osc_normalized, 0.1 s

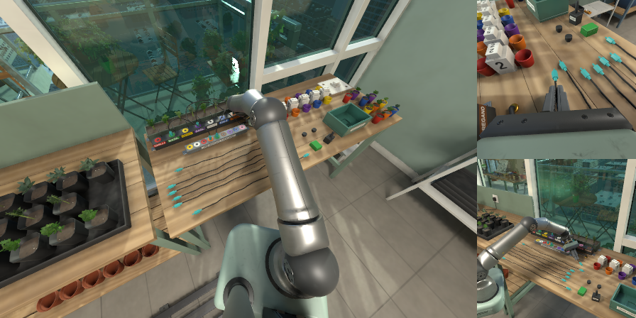R 670 143 45, 19 -74 -64, -97 -25 0, 4. Base. Head 11 56. Camera 3 164 668, 55 11 -83, 20 -98 0

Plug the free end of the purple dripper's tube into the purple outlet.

[0.008, 0.005, -0.043, -0.003, 0.002, 0.007, 0.89, 0.000, 0.000, 0.000, 0.000, 0.000]
